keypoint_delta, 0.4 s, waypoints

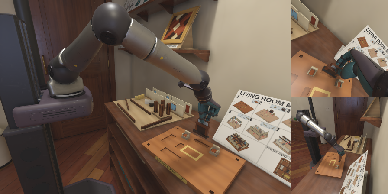R 282 314 602, -1 100 -1, 80 1 59, 3, tips 15 37 124, 24 56 125, 6 56 125, -10 43 56, -22 42 51. Base. Camera 460, 1 32 95, 100 -2 0

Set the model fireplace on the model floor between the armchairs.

R508535491505500502497499498t502513496i499493497m500493497r500500500l501499501 B500500500
